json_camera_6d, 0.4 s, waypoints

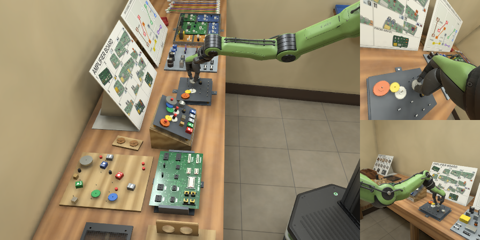R 57 -184 1513, 2 77 64, -59 -50 63, 4, tips 15 33 125, 16 60 126, 7 45 64, -10 42 57. Base. Camera 894, -2 -77 -64
{"arm": {"position": [0.057, -0.184, 1.513], "rotation": [-0.804, 0.395, -0.443, -0.593, -0.504, 0.627], "gripper": 0.004, "thumb": [0.015, 0.033, 0.125], "index": [0.016, 0.060, 0.126], "middle": [0.007, 0.045, 0.064], "ring": [-0.010, 0.042, 0.057]}, "base": [0.000, 0.000, 0.000]}

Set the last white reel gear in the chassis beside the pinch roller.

{"arm": {"position": [0.057, -0.181, 1.515], "rotation": [-0.798, 0.401, -0.450, -0.602, -0.500, 0.622], "gripper": 0.000, "thumb": [0.015, 0.040, 0.123], "index": [0.017, 0.052, 0.124], "middle": [0.007, 0.045, 0.064], "ring": [-0.010, 0.042, 0.058]}, "base": [0.000, 0.000, 0.000]}
